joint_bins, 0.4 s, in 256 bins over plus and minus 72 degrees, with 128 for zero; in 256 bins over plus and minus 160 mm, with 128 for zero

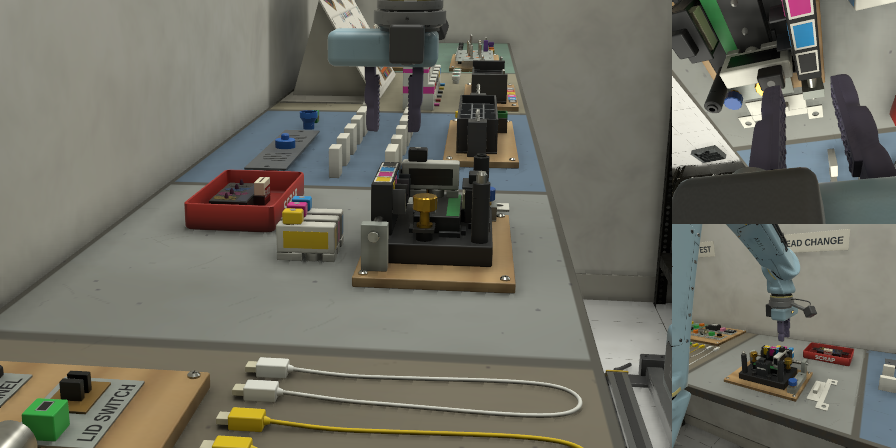R joints 5 10 5 110 -20 69 -108, 469 -3 978, 0 0 -100, 100 0 0, 29. Torso joints 399. Base. Camera 406 961 1141, 13 -95 -27, -99 -14 -1

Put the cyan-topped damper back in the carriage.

123 149 125 110 128 124 133 102 127 128 128 128
